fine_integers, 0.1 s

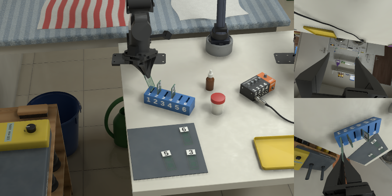R 301 -258 104, 32 -1 -95, 49 86 15, 3. L 351 294 117, 89 -3 -45, 4 100 0, 75. Camera 1563 -203 1031, -78 -4 -63, -3 100 -2
30138,-25810,10445,7566,27213,1063,301,35057,29397,11679,431,20353,-216,7500

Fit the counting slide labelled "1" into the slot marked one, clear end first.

30276,-25784,10231,7584,27271,1047,0,35057,29388,11679,434,20353,-218,7500
